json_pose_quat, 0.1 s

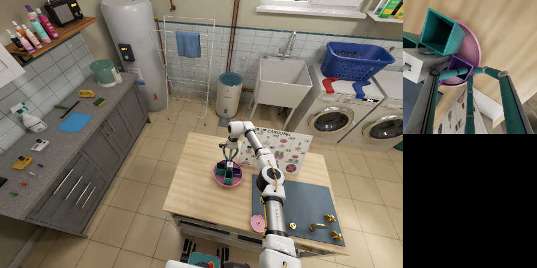R 680 -62 76, -14 -1 -99, 99 1 -14, 13, tips 0 -13 200, 11 7 199, -11 7 199. Base. Camera 57 9 1110, 61 12 -78, 19 -98 0
{"arm": {"position": [0.680, -0.062, 0.076], "rotation": [0.048, -0.702, -0.708, 0.053], "gripper": 0.013, "thumb": [0.000, -0.013, 0.200], "index": [0.011, 0.007, 0.199], "middle": [-0.011, 0.007, 0.199]}, "base": [0.000, 0.000, 0.000]}

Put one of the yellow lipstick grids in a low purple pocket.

{"arm": {"position": [0.681, -0.065, 0.116], "thumb": [0.000, -0.012, 0.200], "index": [0.010, 0.007, 0.199]}}
